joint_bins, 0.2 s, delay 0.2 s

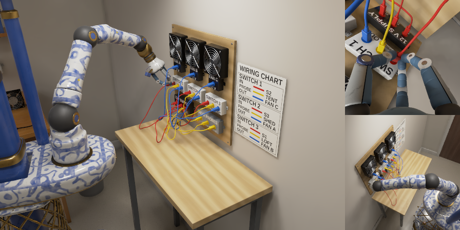R joints -60 37 -23 77 -16 52 -55, 561 345 213, 50 -15 -86, -21 94 -28, 5, tips 0 -21 145, 4 2 146, -6 2 147. Torso joints 508. Base. Camera 178 -1123 771, 23 87 -44, 96 -28 -4

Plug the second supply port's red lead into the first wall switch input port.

130 130 129 124 129 129 126 72 128 129 127 127 127 126 129 128 126 128 128 128 128
